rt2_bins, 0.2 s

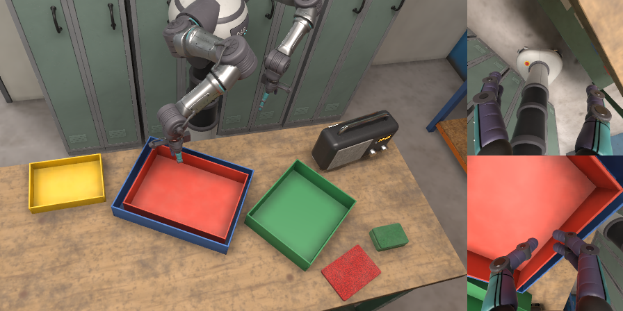R 177 -425 964, 4 5 -100, -80 60 0, 15, tips 0 -13 96, 8 13 97, -8 13 96. L 274 -32 916, 0 0 -100, 0 -100 0, 83, tips 0 50 96, 8 -49 97, -8 -49 97. Camera 542 -943 1926, -20 53 -82, 85 51 12

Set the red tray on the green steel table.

0 136 138 128 131 134 100 212 128 128 128 128 128 128 128 128 128 128 128 128 128 128 128 0 128 128 128 128 128 128 128 128 128
